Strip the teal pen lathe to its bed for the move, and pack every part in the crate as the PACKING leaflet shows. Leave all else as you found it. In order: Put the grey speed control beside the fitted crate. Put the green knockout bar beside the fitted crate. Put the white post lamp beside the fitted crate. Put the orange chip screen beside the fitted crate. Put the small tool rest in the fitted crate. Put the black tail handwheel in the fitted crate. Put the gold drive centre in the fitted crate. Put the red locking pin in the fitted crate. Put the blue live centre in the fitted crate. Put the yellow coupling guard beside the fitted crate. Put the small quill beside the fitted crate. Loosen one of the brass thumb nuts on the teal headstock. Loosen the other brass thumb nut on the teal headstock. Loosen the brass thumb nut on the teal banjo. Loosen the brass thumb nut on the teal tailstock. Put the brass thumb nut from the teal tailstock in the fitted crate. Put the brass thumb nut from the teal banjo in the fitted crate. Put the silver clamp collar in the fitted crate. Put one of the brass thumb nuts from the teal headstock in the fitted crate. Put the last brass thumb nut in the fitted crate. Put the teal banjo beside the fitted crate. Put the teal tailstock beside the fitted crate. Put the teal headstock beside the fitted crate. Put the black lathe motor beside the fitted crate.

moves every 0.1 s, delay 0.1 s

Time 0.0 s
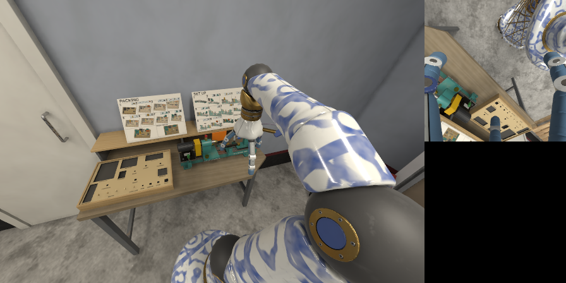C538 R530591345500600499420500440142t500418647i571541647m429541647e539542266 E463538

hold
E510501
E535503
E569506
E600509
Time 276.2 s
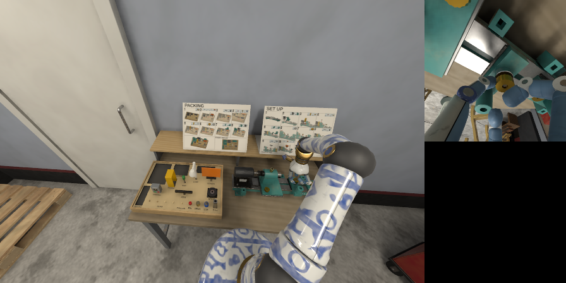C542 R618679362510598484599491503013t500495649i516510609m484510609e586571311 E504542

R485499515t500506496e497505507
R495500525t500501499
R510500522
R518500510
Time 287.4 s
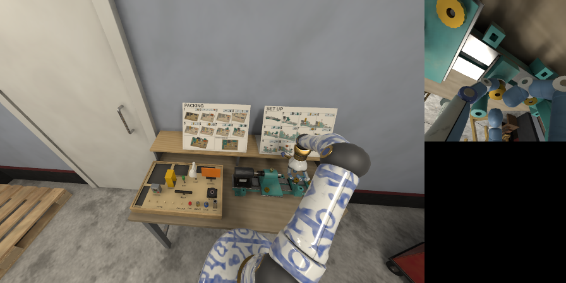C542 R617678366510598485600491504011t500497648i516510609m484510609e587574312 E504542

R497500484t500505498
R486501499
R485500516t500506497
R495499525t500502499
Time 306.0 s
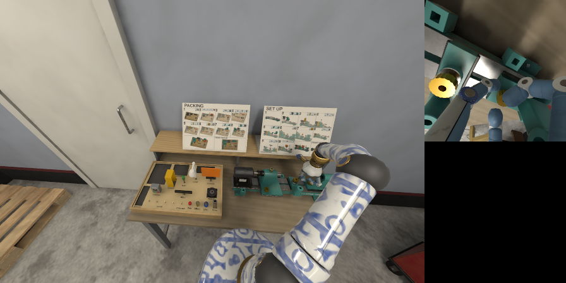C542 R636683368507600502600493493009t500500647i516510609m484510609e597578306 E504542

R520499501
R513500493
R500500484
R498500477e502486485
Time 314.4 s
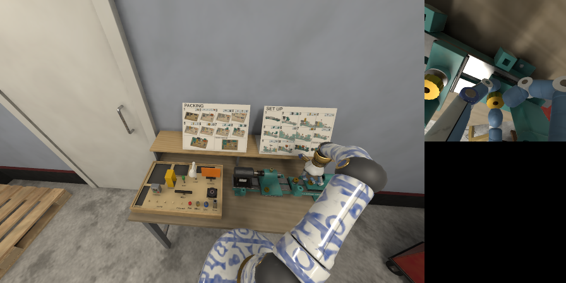C542 R640683369507600502600494493009t500500647i516510609m484510609e599582307 E504542

R506495496
R502496489
R497499482
R498500476
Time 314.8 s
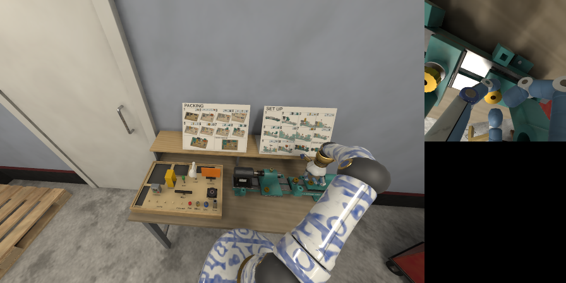C542 R641682367507600502600494493009t500500647i516510609m484510609e599580305 E504542

R502500474
R496500485
R486500501t500507496
R486499518t500505497
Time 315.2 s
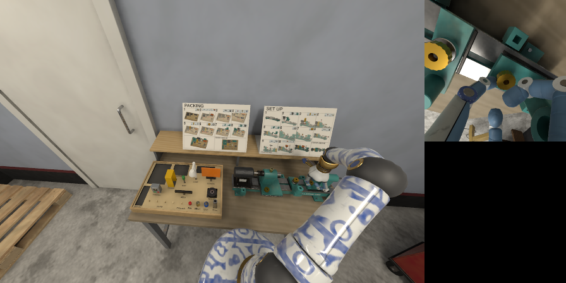C542 R639682360507600502600494493011t500497649i516510609m484510609e598575301 E504542

R497500526t500501499
R512501520
R519500507t500499501
R511499493e507502493
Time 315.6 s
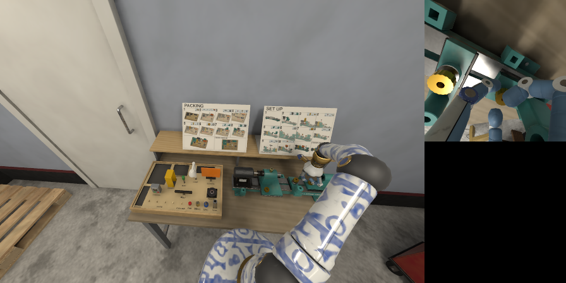C542 R638682368507600501600494493010t500501646i516510609m484510609e597579306 E504542

R500499484
R499500477
R502500474t500503498
R495500485
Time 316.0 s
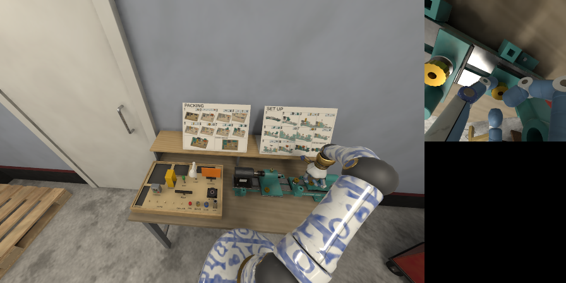C542 R640682363506600502600494493013t500494650i516510609m484510609e599577302 E504542

R486500498t500508496
R485496505t500506497
R493492503t500501499
R499489503t500499500
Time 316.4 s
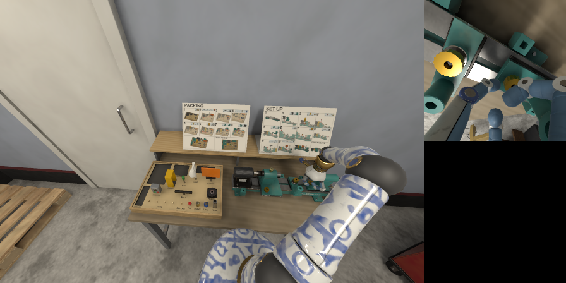C542 R636682360507600502600493493010t500501646i516510609m484510609e597574301 E504542

R501488504t500498501
R500491503
R500495502
R500497501
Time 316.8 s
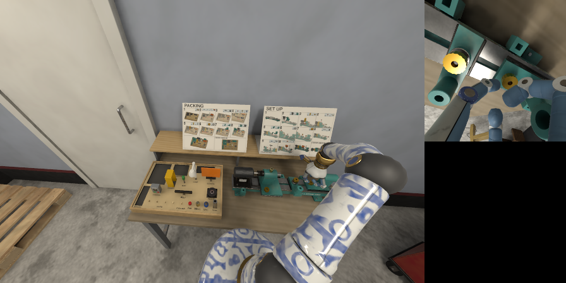C542 R636677362507600502600493493009t500500646i516510609m484510609e596572301 E504542

R500499500
hold
hold
R500493500
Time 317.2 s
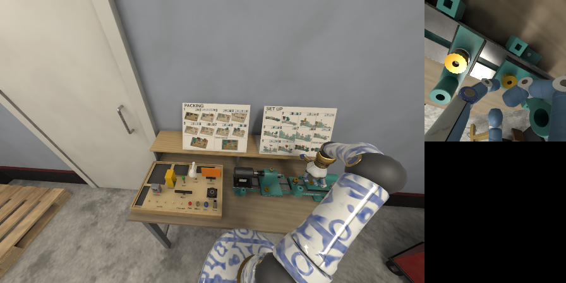C542 R636677362507600502600493493009t500500647i516510609m484510609e596572301 E504542

R500485500
R500479500
R500477500
R500481500
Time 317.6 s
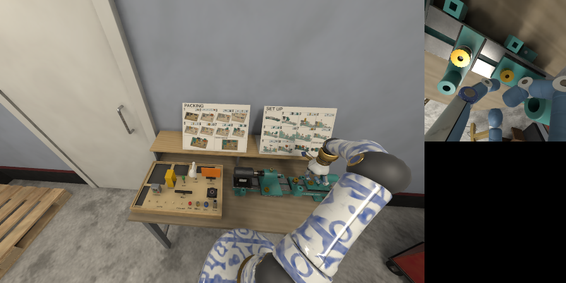C542 R636670362507600502600493493009t500500647i516510609m484510609e594570300 E504542

R500486500
hold
R500498500
hold
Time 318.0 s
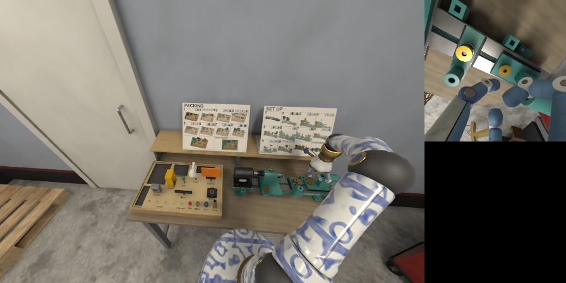C542 R636665362507600502600493493009t500500647i516510609m484510609e593567299 E504542

hold
Rt500496502i501500504m499500504
Rt500479507i508504521m491505521
Rt500448507i529516536m471517536
Rt500431499i543525532m457525532
Rt500448495i544526515m456525515
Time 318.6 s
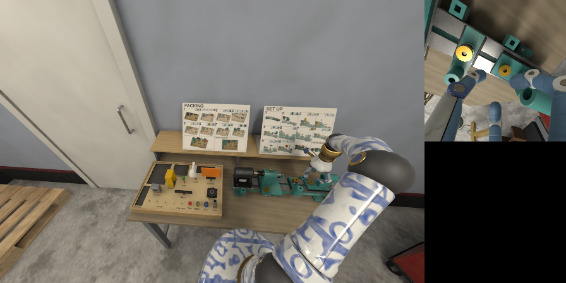C542 R636665362507600502600493493060t500463655i534519639m466520639e593567299 E504542

Ri528516502m472516502
Rt500486496
Rt500492497i505503499m495503499
Ri502501500
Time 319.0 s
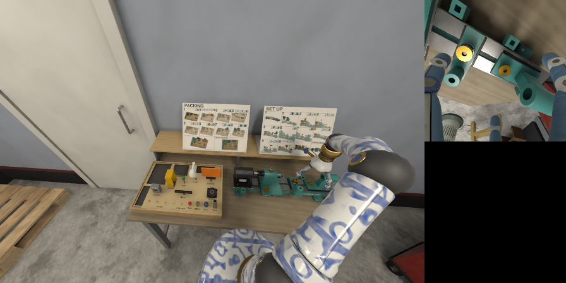C542 R636665362507600502600493493142t500419648i570541647m430541646e593567299 E504542

Rt500505499i494497500m506497500
Rt500511499i489494500m511494500
Rt500512500i490494500m510494500
Rt500509500i491495500m510494500
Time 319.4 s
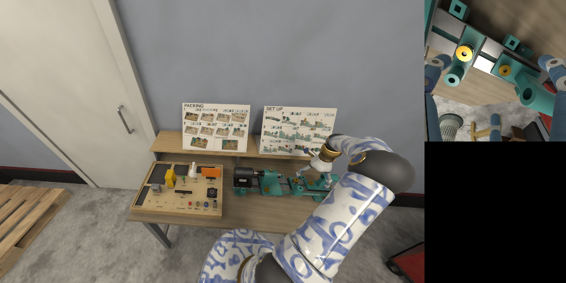C542 R636665362507600502600493493129t500427647i562536647m438536647e593567299 E504542

Rt500507500i490494500m510494500
Rt500505500i490494500m510494500
Rt500505500i491494500m510494500
Rt500506500i490494500m510494500
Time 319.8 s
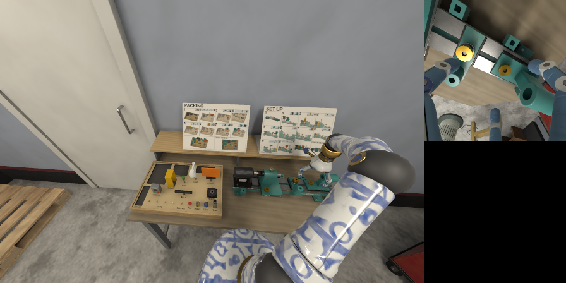C542 R636665362507600502600493493102t500437647i550529647m451529647e593567299 E504542

Rt500508500i490494500m510494500
Rt500509500i490494500m510494500
Rt500509500i490494500m510494500
Rt500509500i489494500m510494500
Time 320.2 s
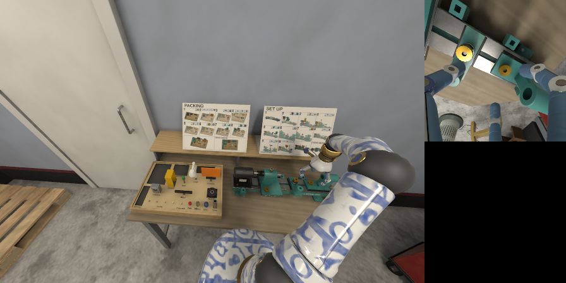C542 R636665362507600502600493493080t500446647i539522647m461522647e593567299 E504542

Rt500508500i489494500m511494500
Rt500511500i489494500m511494500
Rt500512500i495497500m505497500
Rt500512500i495497500m505497500
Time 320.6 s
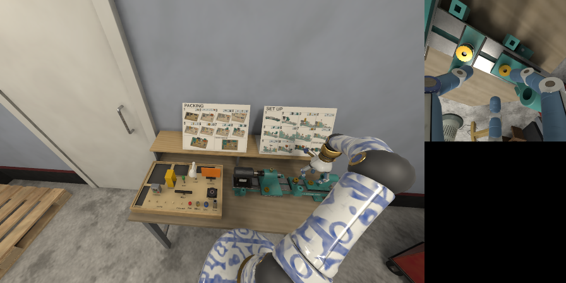C542 R636665362507600502600493493053t500458647i527515647m474515647e593567299 E504542

Rt500513500
Rt500502499i495498499m504498499
Rt500507498i489494496m511494496
Rt500504500i499500500m501500500
